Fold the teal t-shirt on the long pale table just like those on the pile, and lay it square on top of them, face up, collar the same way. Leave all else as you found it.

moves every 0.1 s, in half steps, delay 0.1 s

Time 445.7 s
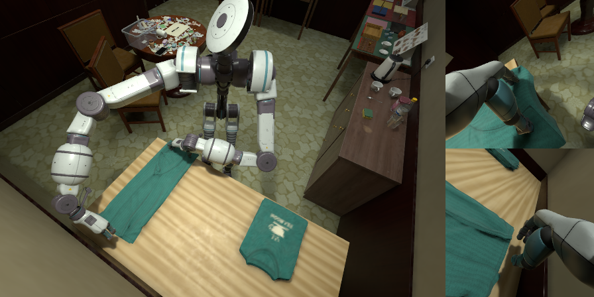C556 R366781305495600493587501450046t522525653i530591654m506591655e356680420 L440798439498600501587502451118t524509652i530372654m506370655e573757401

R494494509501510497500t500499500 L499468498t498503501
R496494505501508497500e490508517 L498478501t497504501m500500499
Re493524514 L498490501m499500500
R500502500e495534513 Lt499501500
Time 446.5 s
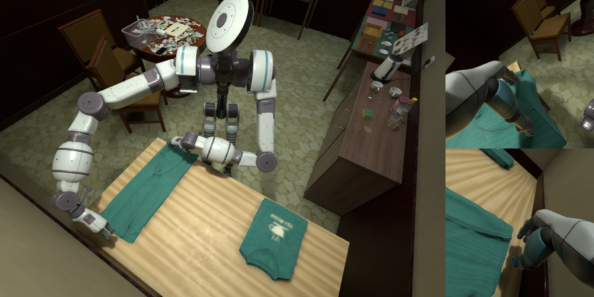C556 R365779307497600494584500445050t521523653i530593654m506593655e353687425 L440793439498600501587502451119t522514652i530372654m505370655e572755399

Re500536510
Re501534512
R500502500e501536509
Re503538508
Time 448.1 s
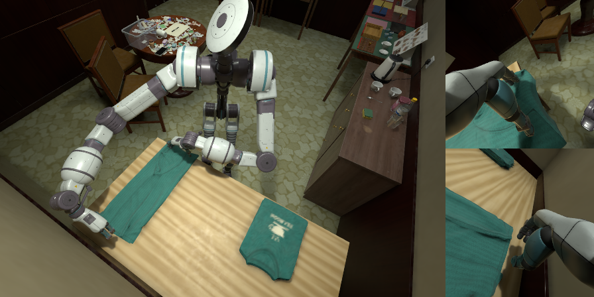C556 R365779307496600494584500445050t521523653i530593654m506593655e359717430 L440793439498600501587502451119t522514652i530372654m505370655e572755399

Re527544494
Re530544491
R502500499e534544489
Re537544487
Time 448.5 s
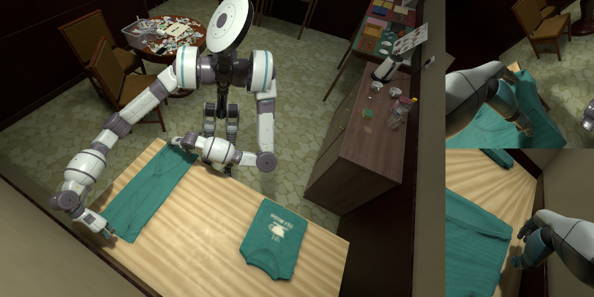C556 R365779307497600494584500445050t521523653i530593654m506593655e364726429 L440793439498600501587502451119t522514652i530372654m505370655e572755399

Re538540484
Re539538483
R502500499e543538481
Re546536478
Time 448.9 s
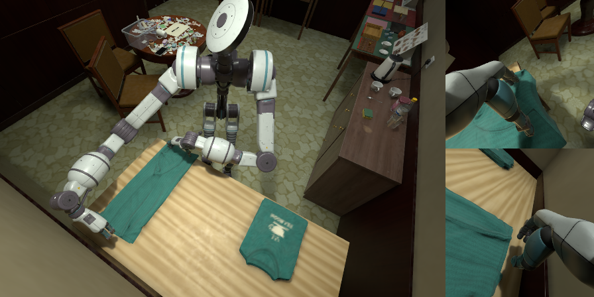C556 R365780307497600494584499445050t521523653i530593654m506593655e372735427 L440793439498600501587502451119t522514652i530372654m505370655e572755399

Re546532476
Re548530475
Re550528471
R500498500501502502500e546524476 L500494500500498500500t500498501i500503501m500503500
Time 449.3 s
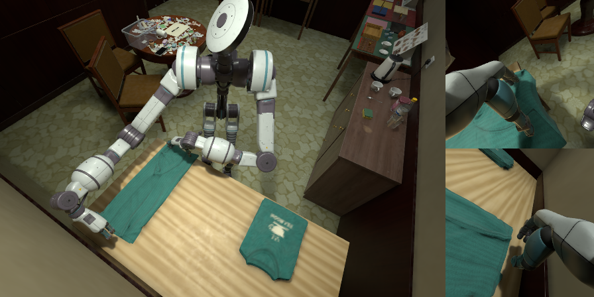C556 R365780307497600494584499445050t521523653i530593654m506593655e381742423 L440793439498600501587502451119t522514652i530372654m505370655e572755399

R498492504503508501500e526516492 L498478494499492498500t500494502i500506501m500506500
R493488512504516499500e507514507 L495462486499484498500t500491501i500509500m500509500
R490488517505522497500 L493452471499476498500t499490501i500509500m500510500
R489488520505524497500 L490450456499472498500t499489500m500511500
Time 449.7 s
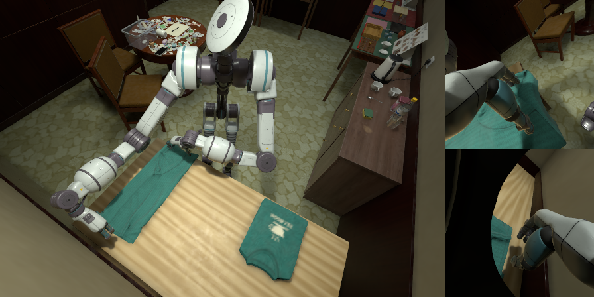C556 R364779308497600496580500441050t521523653i530593654m506593655e387746421 L440789437499600501590501456111t522509653i530379656m505375654e571755399

R489486520505524497500 L486450440499470498500t500490500i500505499m500511500
R490490521505526497500 L484456431499468498500t500490500i500507500m500511500
R489492522502526496500 L484464431499468498500t500490500i500509500m500511500
R490492524501526497500 L487470434499470498500t500490500i500510500m500511500
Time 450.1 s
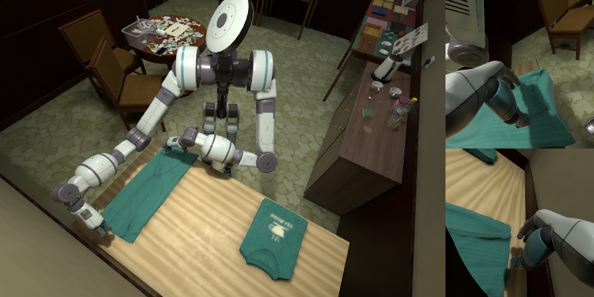C556 R362776312499600499569500428050t521523653i530593654m506593655e386749425 L437779427500600501597500475087t522495654i530388655m506389654e570753397

R490490524500524500500 L488472436498470501500t500490500i500510500m500511500
R492492524500524500500 L490472432498470501500t500491500i500510500m500511500
R492494524500524500500 L490476429498470501500t500491500i500510500m500505500
R491492526500526500500 L490478425499470498500t500498500i500505500m500504500
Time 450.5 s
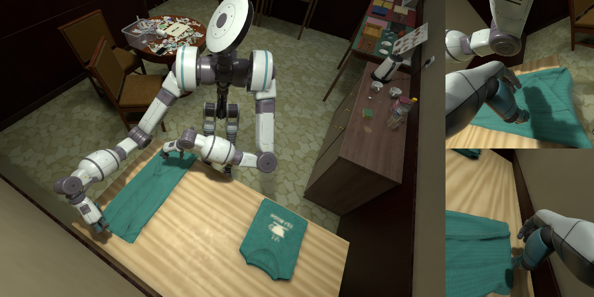C556 R360775317500600500555500417050t521523653i530593654m506593655e386754432 L435774413500600501600500496062t521484654i530400655m506403655e569751395

R490492524500526500500e510526529 L487482424499470498500t500498500i500504500
R491494526500524500500e512524528 L487482424497470499500t500501500m500501500
R492494524500524500500e512524528 L487486424498470501500t500494499i500506499m500502499
R494492526500524500500 L487486424498470501500t500499500i500500499m500501500
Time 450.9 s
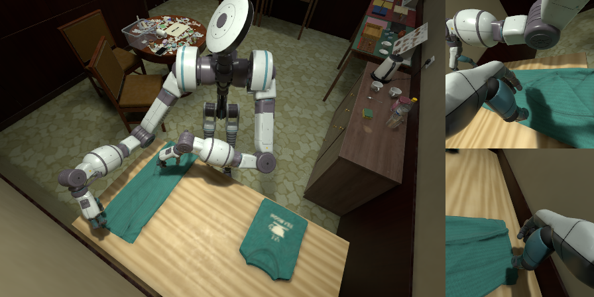C556 R358773322500600500540500408050t521523653i530593654m506593655e387759438 L432770398501600501599499517053t521480654i530407655m506406655e567750394

R492494527500526500500 L485492425498470501500t500498500i500499500
R492494527500526500500 L482494428497472499500m500499500
R492494527500524500500 L479498430497474499500e477488491
R492494527500524500500 L478500428497476499500
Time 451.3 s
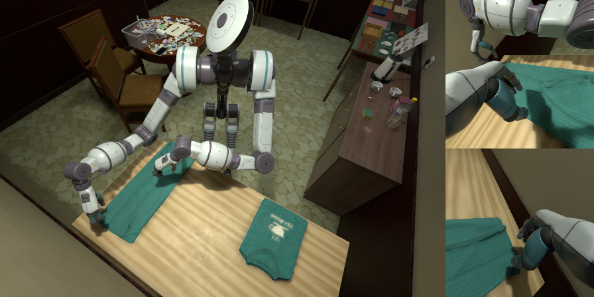C556 R357772328500600500523500403050t521523653i530593654m506593655e389764444 L430767383500600501593500537050t521477653i530407655m506407654e563749393

R494496526500524500500 L478500428498478501500
R494498526500526500500 L476502429498480501500
R495496528501524502500 L476500429498478501500
R493496529501524502500 L474500430497478499500
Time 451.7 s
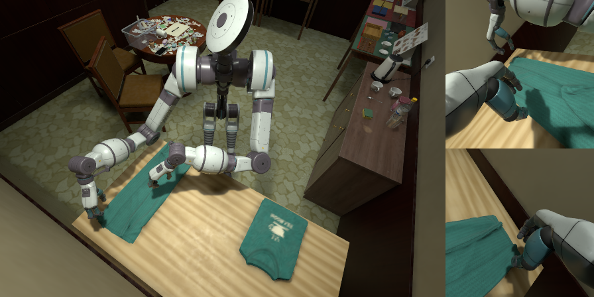C556 R355771333501600499506499400050t521523653i530593654m506593655e392767449 L425768369500600501586499551050t521477653i530407655m506407654e558746391

R493496529500524500500 L475500432497480499500
R494500526500524500500 L473502436497480499500
R496498522500520500500 L477502441498482501500e469480487
R497498521500518500500 L478500450498484501500e480466477
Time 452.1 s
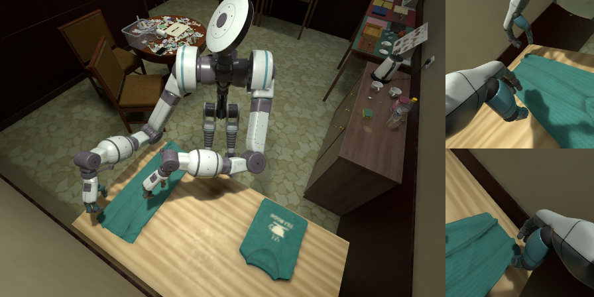C556 R354770339500600499489499401050t521523653i530593654m506593655e394771453 L420767355500600501578499563050t521477653i530407655m506406654e550744390

R498500518500514500500 L482498456498488501500e490452468
R498500516501512502500 L484498465498490501500e493452468
R498500511503510501500 L489500473498492501500e496460476
R498500508 L492500481498494501500e496472483
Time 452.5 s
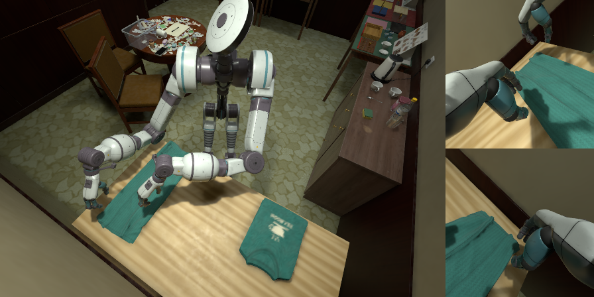C556 R353770343500600499478499402050t521523653i530593654m506593655e397773456 L416767346500600501572499570050t521477653i530407655m506406654e547736384

R499498503500504500500 L496498491
hold
R500500500 L500500500500500500500
hold
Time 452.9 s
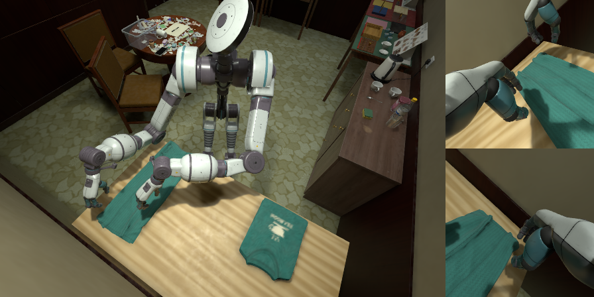C556 R353770344500600500475500403050t521523653i530593654m506593655e397774456 L415768344500600500570500572050t521477653i530407655m506406654e546732382

hold
R504502495500498500500 L503502498 B500500499
R513500487 L513500491500498500500 B498499496
R525500476500496500500 L524500481500496500500 B497497493
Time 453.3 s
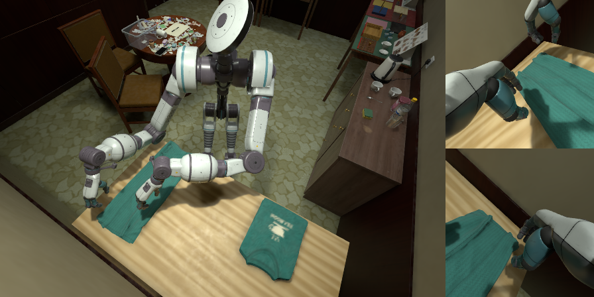C556 R353770344500600500475500403050t521523653i530593654m506593655e397773456 L415767344500600500570500572050t521477653i530407655m506406654e546732382

R534500467500496500500 L532500476500496500500 B495495489
R541498457500494500500 L540500470500494500500 B494494486
R547500448500494500500 L550502463500492500500 B492494483
R559500441500492500500 L558500458500492500500 B491493480
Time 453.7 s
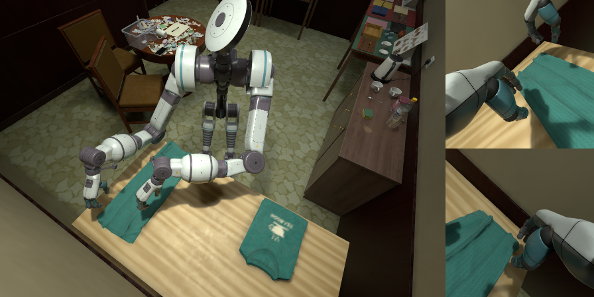C556 R353770343500600500475500403050t521523653i530593654m506593655e396773456 L415767343500600500570500572050t521477653i530407655m506406654e546733382

R567500435500490500500 L566500455500492500500e553494493 B490492478
R570498433498490501500 L569498453500492500500 B489491477
R568500429498490501500e534496448 L570500450500490500500 B489491476
R571502427499490498500 L572502449500490500500 B489491476
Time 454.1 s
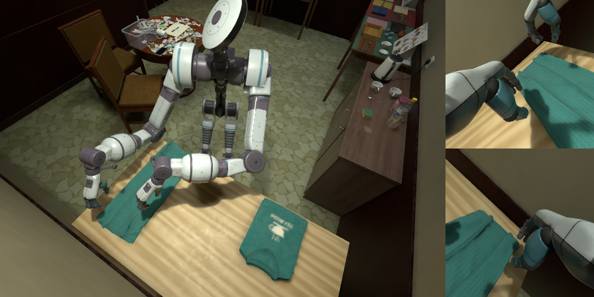C556 R354770343500600501475500403050t521523653i530593654m506593655e395772458 L416767343500600500570500572050t521477653i530407655m506406654e547732383

R571498427499490498500 L572500449500490500500 B489491476
R571498430500492500500 L570498450500490500500 B490491477
R565498436498492501500 L563500454500492500500 B490491478
R557500442498492501500 L558500458499492498500e544492494 B491492480
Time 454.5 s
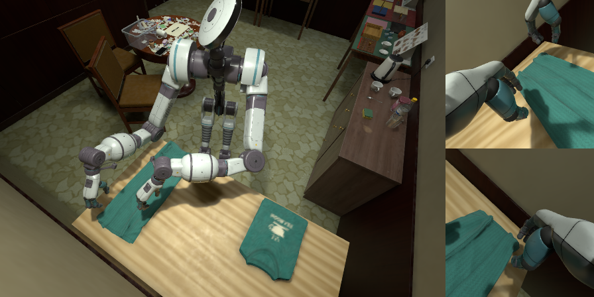C556 R353770343500600500475500403050t521523653i530593654m506593655e395770459 L415767343499600500569500572050t521477653i530407655m506406654e546732384

R550500449500492500500 L552502462501492497500e540490495 B492493482
R543500456500494500500e524494467 L544500468500494500500e534492496 B493495485
R534500465500496500500 L534500475500496500500 B495496488
R526502475 L525502483 B496497492
